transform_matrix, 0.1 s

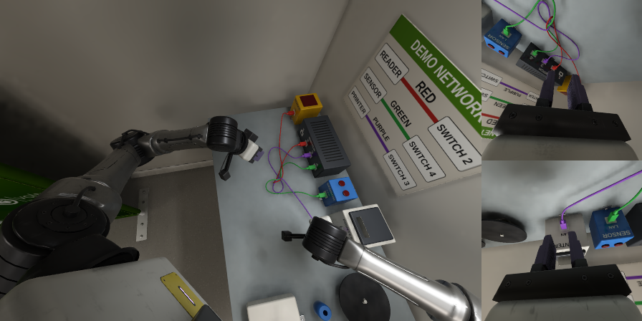R 392 -143 130, 35 -29 -89, 64 77 0, 25. L 445 178 190, 46 -32 -83, 16 95 -27, 25. Base. Head 40 65. Camera 206 39 710, 32 27 -91, 64 -77 0
right matrix: -0.684 0.639 0.352 0.392 0.571 0.769 -0.287 -0.143 -0.454 0.005 -0.891 0.130; gripper: 0.025
left matrix: -0.875 0.160 0.457 0.445 0.008 0.949 -0.316 0.178 -0.485 -0.273 -0.831 0.190; gripper: 0.025
base: 0.000 0.000 0.000
head: 0.698 1.133

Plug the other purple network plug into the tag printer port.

right matrix: -0.683 0.641 0.350 0.373 0.570 0.767 -0.293 -0.127 -0.457 -0.001 -0.890 0.149; gripper: 0.050
left matrix: -0.874 0.160 0.458 0.446 0.008 0.949 -0.316 0.177 -0.485 -0.273 -0.831 0.191
head: 0.697 1.133
